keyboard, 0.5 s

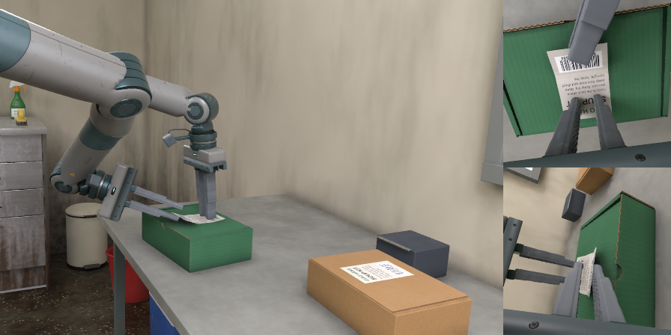R -166 332 1153, 94 32 9, -30 93 -22, 17. L -94 344 1198, 8 99 6, -58 0 81, 22. Base. Camera 434, 1 19 98, 100 -4 0

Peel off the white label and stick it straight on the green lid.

R> a5 s3
